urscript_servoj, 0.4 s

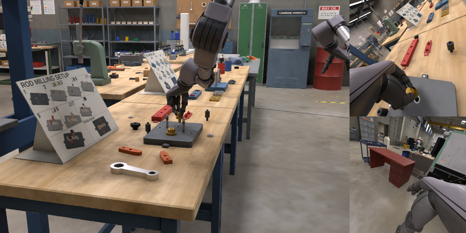R joints -6 2 123 141 96 -95, 419 -300 241, 34 -7 -94, -2 -100 7, 96, tips 15 -12 123, 26 105 124, 5 106 125, -16 106 122, -40 102 103. L joints -39 22 102 -17 -37 60, 247 429 83, 0 0 -100, -86 -50 -1, 11, tips 15 -34 124, 22 -60 125, 5 -59 125, -12 -43 55, -28 -40 51. Torso joints 737. Base. Camera -1193 472 440, 97 -1 -25, -1 -100 0
servoj([-0.1017, 0.0354, 2.1510, 2.4559, 1.6812, -1.6513]) # right
rq_move(0) # right
set_thumb([0.015, -0.012, 0.123]) # right
set_index([0.026, 0.105, 0.124]) # right
set_middle([0.005, 0.106, 0.125]) # right
set_ring([-0.016, 0.106, 0.122]) # right
set_little([-0.040, 0.102, 0.103]) # right
servoj([-0.6729, 0.3882, 1.7851, -0.2894, -0.6403, 1.0412]) # left
rq_move(226) # left
set_thumb([0.015, -0.034, 0.124]) # left
set_index([0.022, -0.060, 0.125]) # left
set_middle([0.005, -0.059, 0.125]) # left
set_ring([-0.012, -0.043, 0.055]) # left
set_little([-0.028, -0.040, 0.051]) # left
set_torso([0.737])
set_base([0.000, 0.000, 0.0000])

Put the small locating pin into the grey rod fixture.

servoj([-0.1020, 0.0345, 2.1508, 2.4548, 1.6803, -1.6512]) # right
servoj([-0.6799, 0.3945, 1.7650, -0.2883, -0.6211, 1.0569]) # left
rq_move(255) # left
set_thumb([0.017, -0.052, 0.117]) # left
set_index([0.021, -0.049, 0.122]) # left
set_middle([0.005, -0.050, 0.121]) # left
set_ring([-0.012, -0.042, 0.056]) # left
set_little([-0.027, -0.040, 0.051]) # left
